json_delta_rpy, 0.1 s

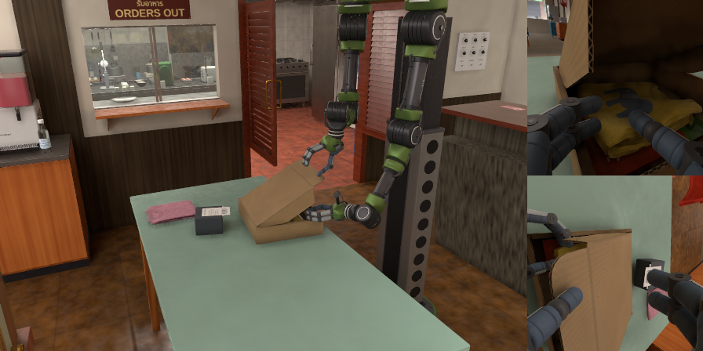R 446 103 269, 67 -3 -75, 74 -2 67, 60, tips 0 -39 146, 12 38 147, -12 38 146. L 465 120 88, 82 -55 -14, -55 -83 0, 24, tips 0 21 145, 12 -20 146, -12 -20 146. Base. Camera 1192 1477 805, -34 -87 -34, -93 37 -2

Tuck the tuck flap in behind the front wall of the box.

{"right": {"position": {"x": -1.4, "y": 0.2, "z": -2.0}}, "left": {"grip": 0.20}}
